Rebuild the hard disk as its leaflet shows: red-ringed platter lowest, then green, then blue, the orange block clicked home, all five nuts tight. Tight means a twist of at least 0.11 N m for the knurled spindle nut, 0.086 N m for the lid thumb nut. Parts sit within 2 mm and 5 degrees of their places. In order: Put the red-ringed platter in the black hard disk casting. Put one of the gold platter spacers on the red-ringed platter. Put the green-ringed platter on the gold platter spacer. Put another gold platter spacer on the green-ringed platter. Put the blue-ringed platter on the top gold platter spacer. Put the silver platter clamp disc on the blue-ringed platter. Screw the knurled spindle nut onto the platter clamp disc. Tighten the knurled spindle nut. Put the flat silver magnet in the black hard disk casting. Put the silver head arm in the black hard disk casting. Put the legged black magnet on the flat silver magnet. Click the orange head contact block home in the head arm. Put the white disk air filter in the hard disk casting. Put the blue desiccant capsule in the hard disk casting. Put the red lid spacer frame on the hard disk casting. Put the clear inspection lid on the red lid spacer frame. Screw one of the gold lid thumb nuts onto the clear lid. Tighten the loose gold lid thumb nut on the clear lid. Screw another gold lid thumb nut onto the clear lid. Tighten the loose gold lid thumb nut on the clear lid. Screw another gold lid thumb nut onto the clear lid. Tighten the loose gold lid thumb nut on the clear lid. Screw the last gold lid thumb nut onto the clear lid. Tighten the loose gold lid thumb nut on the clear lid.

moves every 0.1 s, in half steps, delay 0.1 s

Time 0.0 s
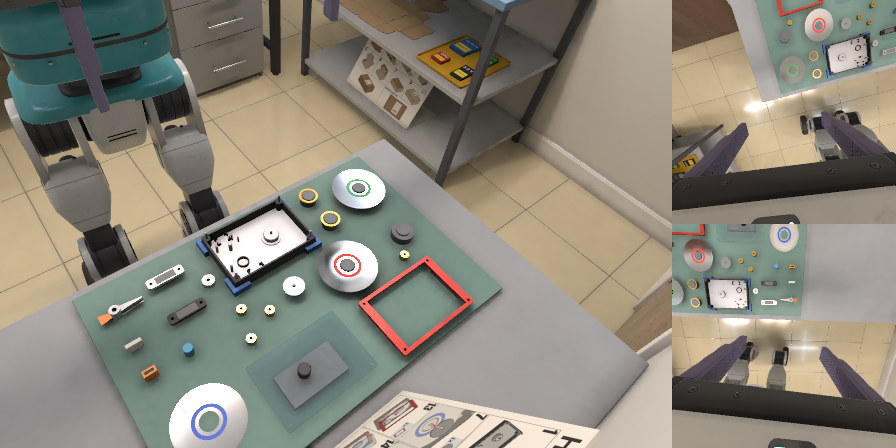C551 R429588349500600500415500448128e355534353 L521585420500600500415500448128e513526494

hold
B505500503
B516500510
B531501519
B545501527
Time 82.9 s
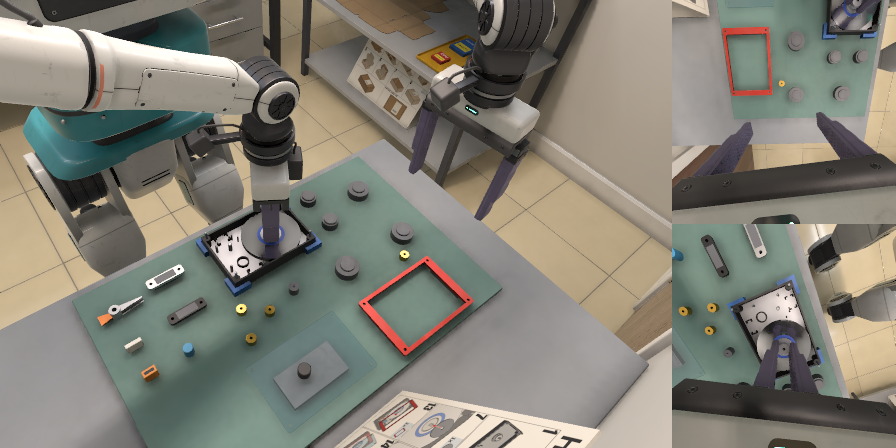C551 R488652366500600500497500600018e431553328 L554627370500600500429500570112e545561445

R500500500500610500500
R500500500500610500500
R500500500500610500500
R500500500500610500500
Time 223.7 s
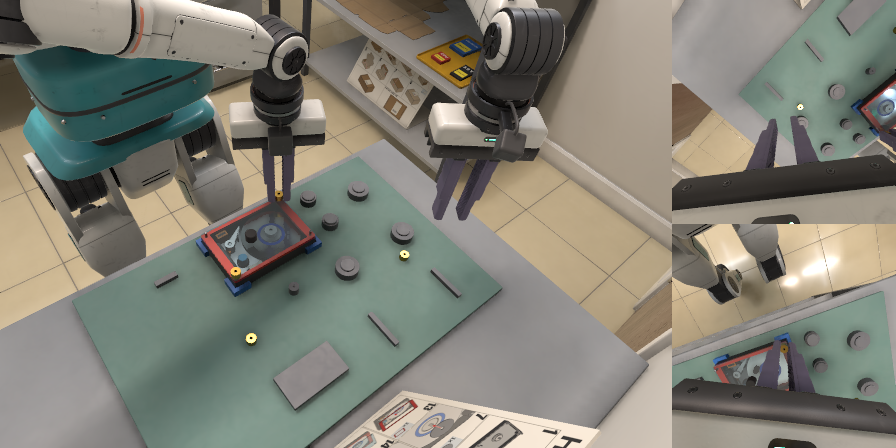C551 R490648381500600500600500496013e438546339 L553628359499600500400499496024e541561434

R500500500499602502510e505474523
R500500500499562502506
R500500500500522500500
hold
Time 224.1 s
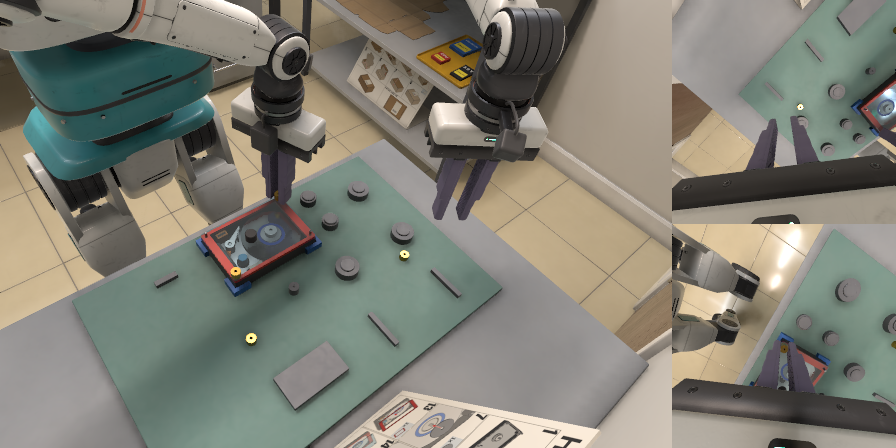C551 R490648381500600500587500450013e439542342 L553628359499600500400499496024e541561434

hold
hold
R500500500500492500500
R500500500500452500500
R500500500500412500500
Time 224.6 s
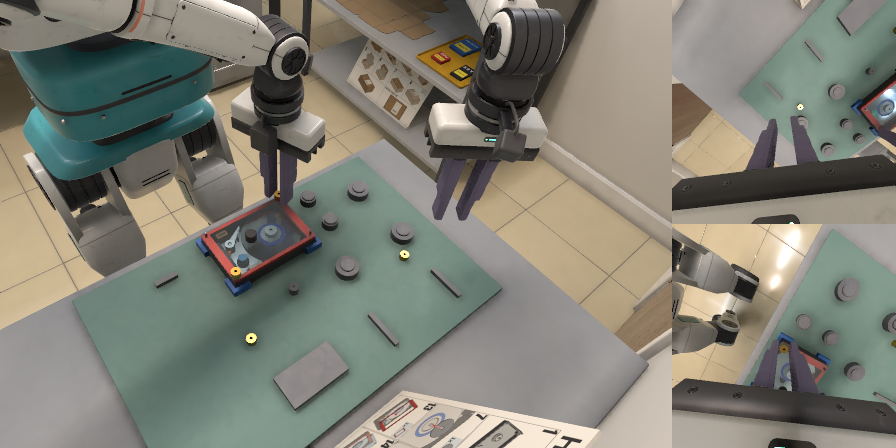C551 R490648381500600500590500456019e439543341 L553628359499600500400499496024e541561434

R500502500500394500500
R501500498500390500500
R500500500500390500500
R500500500500392500500
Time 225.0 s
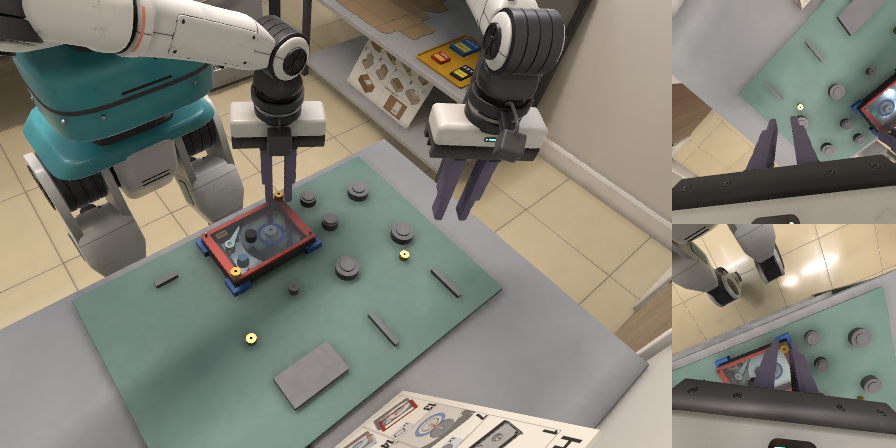C551 R490648381500600500597500523019e438547338 L553628359499600500400499496024e541561434

R500500500501390498500
R500500500501390498500
R500500500500390500500
R500500500500390500500
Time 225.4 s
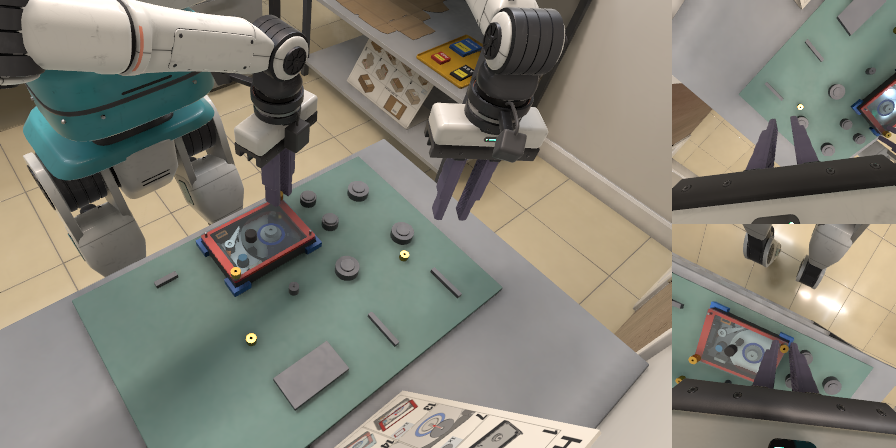C551 R490648381500600500548500588019e438552335 L553628359499600500400499496024e541561434

R500500500500392500500
R500500500500392500500
R499500502500390500500e501510498
R500502500500390500500
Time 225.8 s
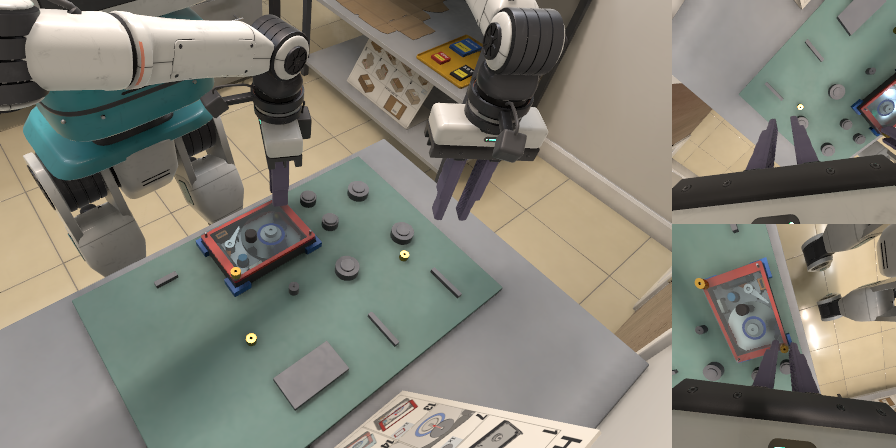C551 R490648381500600500468500595019e438556333 L553628359499600500400499496024e541561434

R502500501500390500500
R500500500500390500500
R500500500500390500500
R500500500500390500500
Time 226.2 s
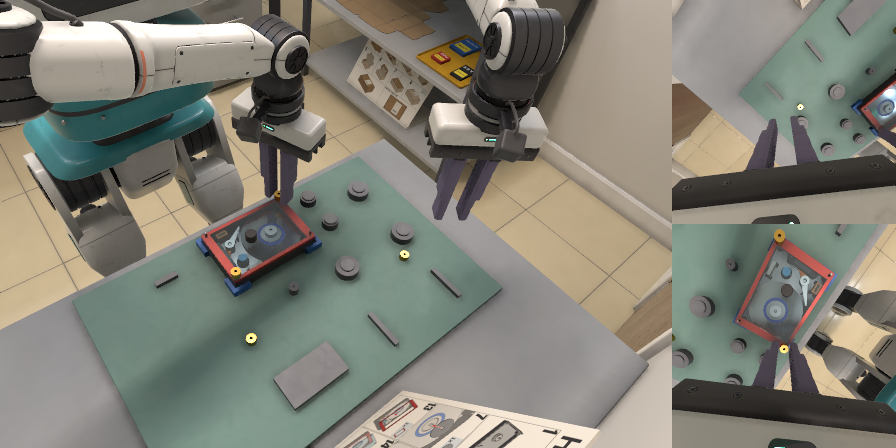C551 R490648381500600500408500539019e437559332 L553628359499600500400499496024e541561434

R500500500500392500500
R500500500500392500500e499504497
R500500500500390500500
R500500500500390500500
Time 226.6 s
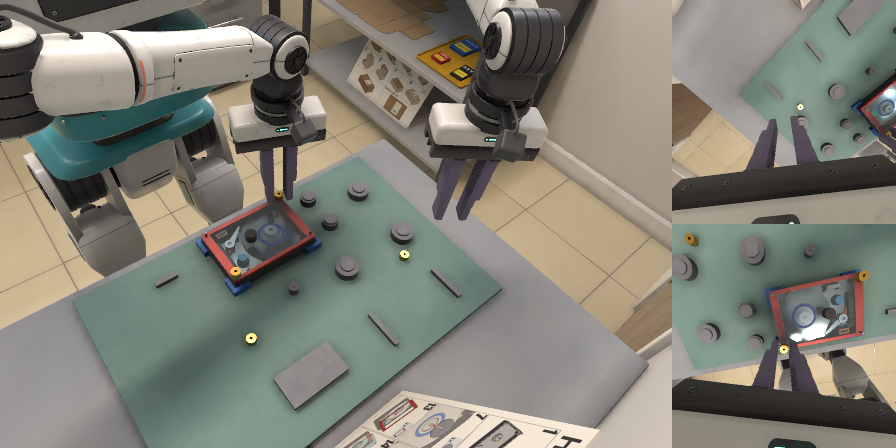C551 R490648381500600500409500459019e437561332 L553628359499600500400499496024e541561434

R500502500500390500500
R500500500500390500500
R500500500500390500500
R500500500500390500500
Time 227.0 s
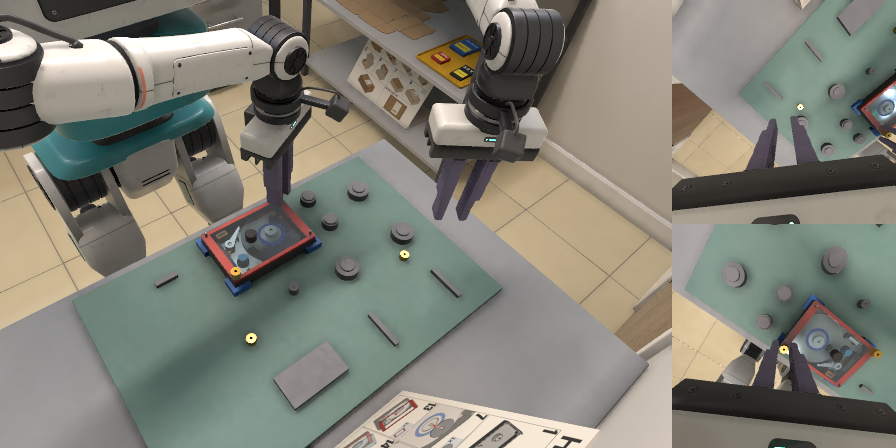C551 R490648381500600500470500405019e437563331 L553628359499600500400499496024e541561434

R500500500500390500500
R500500500498398499500
R500500500498438499500
R500500500500478500500
